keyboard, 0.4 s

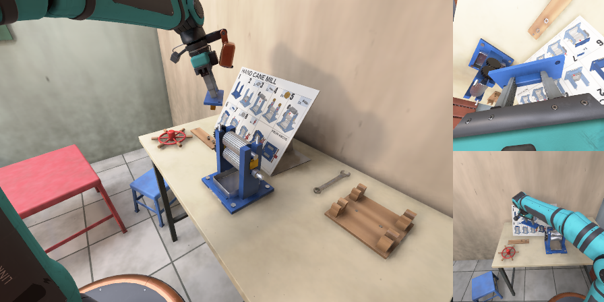R -44 204 680, 31 95 0, 2 -1 100, 50. Camera 448, -1 54 84, 100 1 0

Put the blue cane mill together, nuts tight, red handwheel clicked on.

> d33 r5 s95 i1 q16 l1 x10
